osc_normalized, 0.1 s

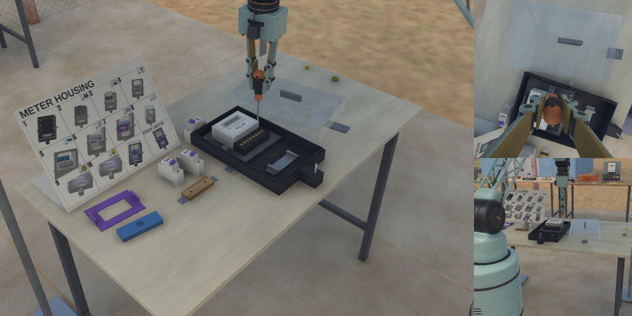R 932 -87 189, 0 0 -100, -98 -18 0, 31. Camera 82 963 966, 52 -58 -62, -74 -67 0

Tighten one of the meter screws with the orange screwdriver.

[0.000, 0.004, 0.000, -0.006, -0.005, -0.242, 0.75]
